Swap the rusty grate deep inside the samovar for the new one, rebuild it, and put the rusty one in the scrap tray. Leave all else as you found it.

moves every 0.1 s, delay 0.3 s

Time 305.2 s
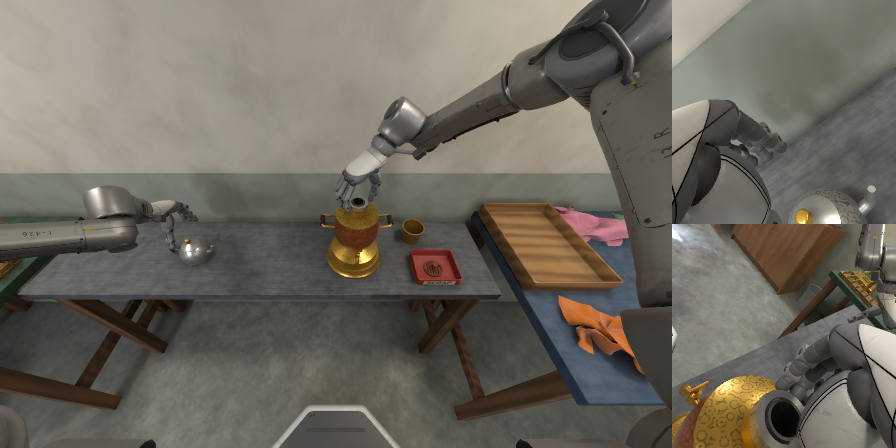C546 R520608377501600500408501460063t512511634i525590636m507590636r489591632e581513327 L383638379500600500496500400104t509510633i525389635m507387635r488387632e355546280 E500546

R500499499500499500500t501505500i500496500m500495500r500495500e500507503
Ri500496500m500494500r500495500
Rt501504500i500495500m500494500r500495500
Rt501504500i500495500m500494500r500495500
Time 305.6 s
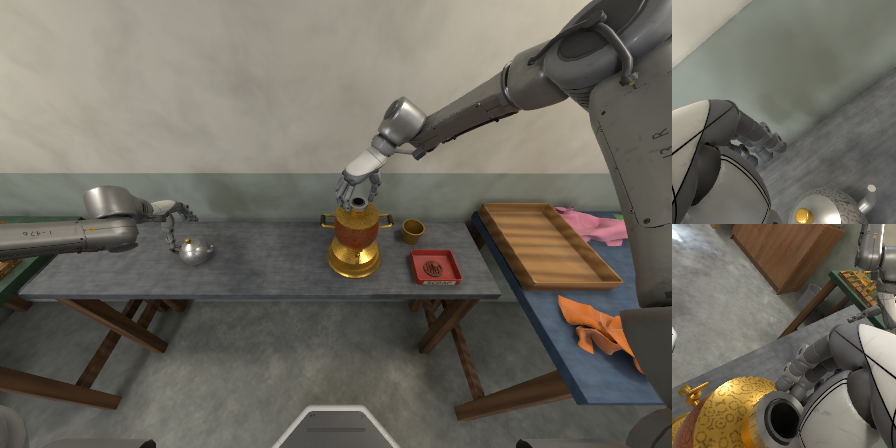C546 R520608377501600500408501460059t512513634i525588636m507588636r489589632e581514327 L383638380500600500496500400104t509510633i525389635m507387635r488387632e355546280 E500546

Rt501504500i500495499m500499499r500494500
Rt500499500i500494500r500494500
R502499499t500507499i500495499m500496499r500495500
Rt501516498i499491499m500493499
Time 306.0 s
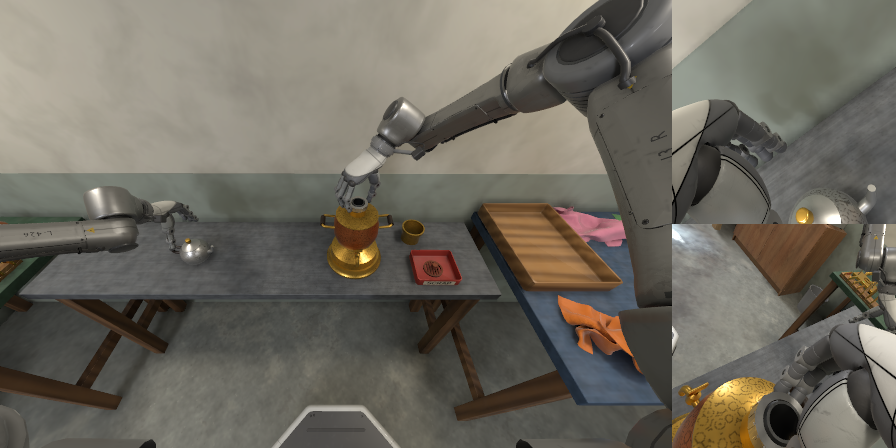C546 R520608377501600500409501459050t513517634i525583636m507583636r489582632e581514328 L383639380500600500496500400104t509510633i525389635m507387635r488387632e355546280 E500546

R502499499500504501500t502524495i499487497m499491498
R502500499500524500500t502522495e526504494
R502500498500545500500t502523495i499486497m500489498r500498500
R502500498501556501500t501522495
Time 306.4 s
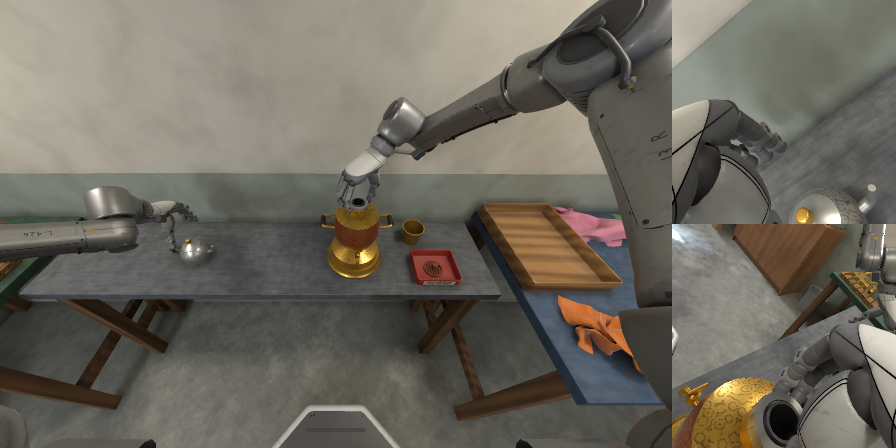C546 R520608377501600500409501459048t513519634i525582636m507583636r489577632e581514328 L383639380500600500496500400104t509510633i525389635m507387635r488387632e355546280 E500546

R501500498501559501500t501522496m500489498
R500500498501560500500t501521495i498485497
R500500498500559500500t501522495
R499499499500559500500t501522495
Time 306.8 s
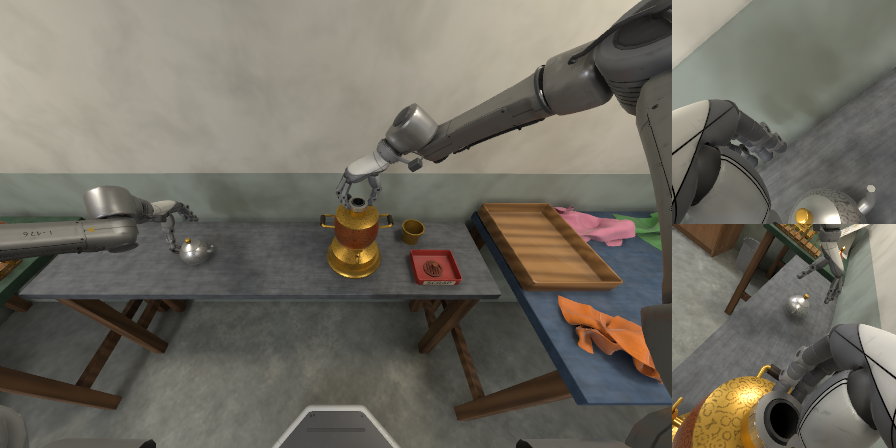C546 R519608377500600500402500520046t514520634i526582635m507583636r489575632e594508321 L383638380500600500495500400104t509510633i525389635m506387635r488387632e354546280 E500546

R500499499501559500500t501523495e467484502
R500499499501560500500t501523496i499487498e474501508
R501500499501560499500t502524495m500491498e480517515
R501500498500559498500t502524495e469518517
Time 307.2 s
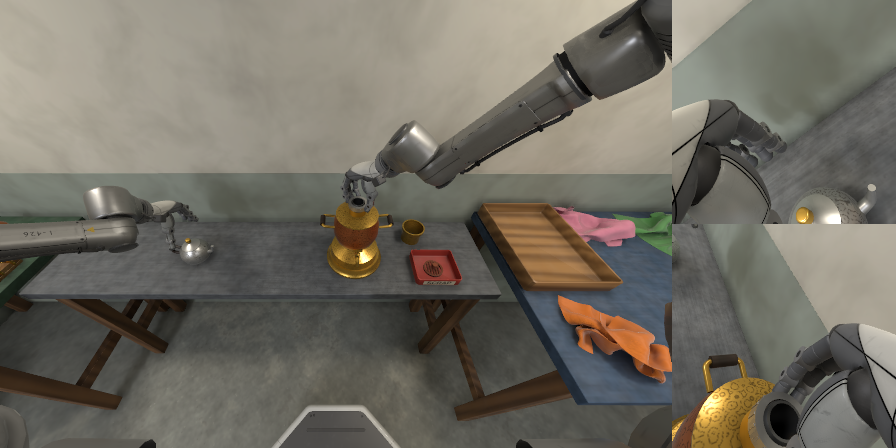C546 R519608377500600499441500581046t513519634i525581635m507582636r489575632e588499318 L383638380500600500496500400104t509510633i525389635m507387635r488387632e355546280 E500546

R501500498500559498500t502524495
R500500499500559499500t502524495e444506510
R500500499500559499500t502524495
R501500500500559499500t502524495
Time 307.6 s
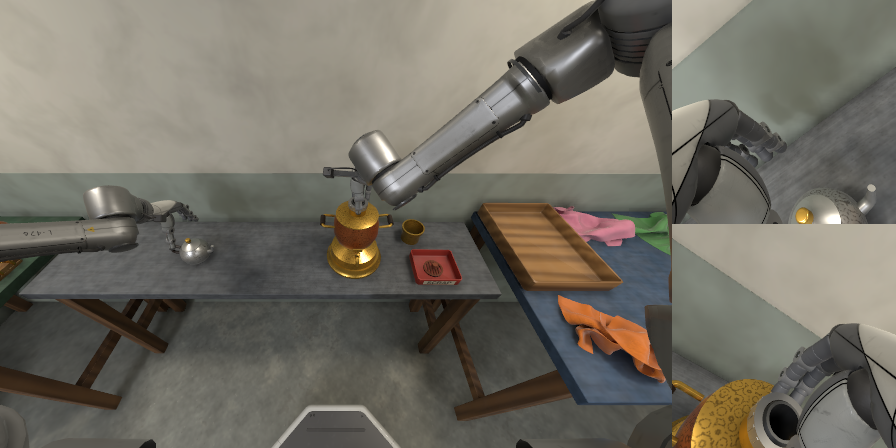C546 R519608378499600500531500595046t513519634i526580636m507582636r489575632e574502324 L383638380500600500496500400104t509510633i525389635m506387635r488387632e355546280 E500546

R502500500500556499500t502524495i498487497e458519508
R501500499500536499500t502524495
R501500498t502524495
Rt502524495
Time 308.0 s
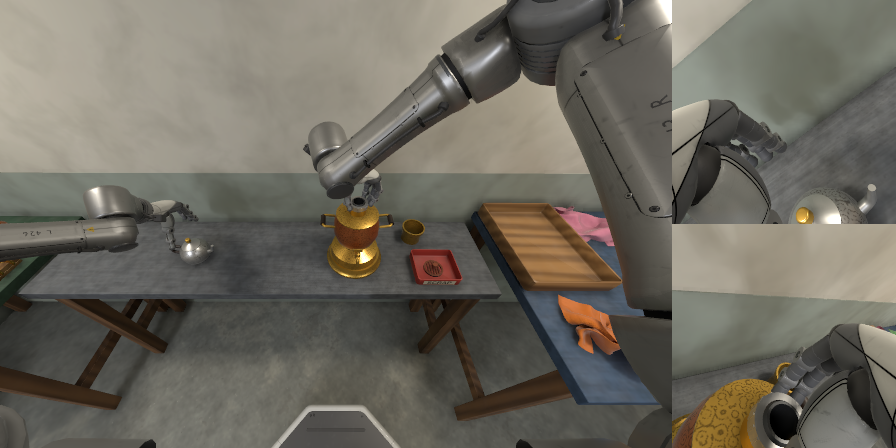C546 R519608378500600500591500541046t513519634i526580636m507582636r489575632e556507328 L383638380500600500496500400104t509510633i525389635m507387635r488387632e355546280 E500546

R501500498500500500500t502524495
Rt501518497i499491498m500493498
R501499499t500506499i499497499m500498499
Rt500499500i499500500m499500500
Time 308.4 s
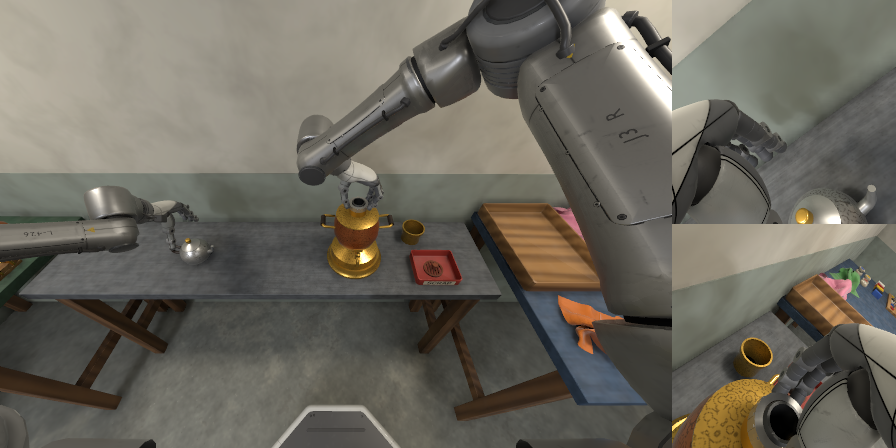C546 R519608378500600500598500521046t513519634i525580635m507582636r489575632e553508328 L383639380500600500496500400104t509510633i525389635m506387635r488387632e355546280 E500546

Ri500501500m500501500r500501500
R501499499500496500500t500499500r500502500
R500499498500477500500i500501500m500501500
R500499497500456500500t500497500i500503500m500503500r500504500
R501498497500444500500t499494500i500507500m500507500r500508500e536486494
R501498497500441501500i500508500m500508499r500512500
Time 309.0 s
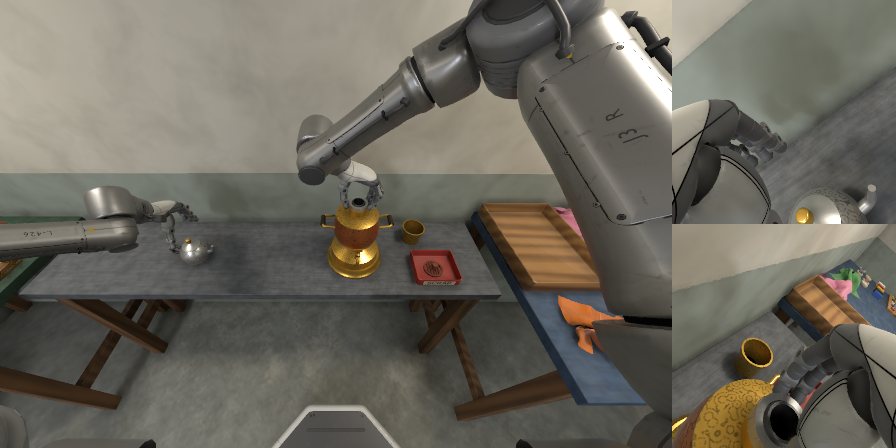C546 R519608378500600500597500526050t513517634i525582635m507584636r489576632e555507327 L383639380500600500496500400104t509510633i525389635m507387635r488387632e355546280 E500546

R501499497500440501500t499497500i500505500m500504499r500511500e552496493
R502500496500441501500
R502500496499441501500m500499500e563514492
R502499497499441501500m500499500e562520491
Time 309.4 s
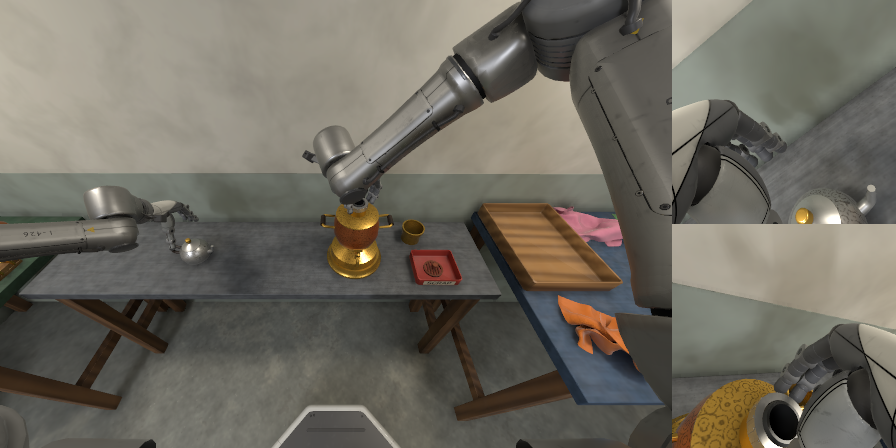C546 R519608378501600500551500586063t512512634i525590635m507591636r489586632e572502324 L383638380500600500496500400104t509510633i525389635m507387635r488387632e355546280 E500546

R503499499500440501500
R504499499500440502500i499499500e524500491
R503499499500441502500e493485495
R501498500500441502500
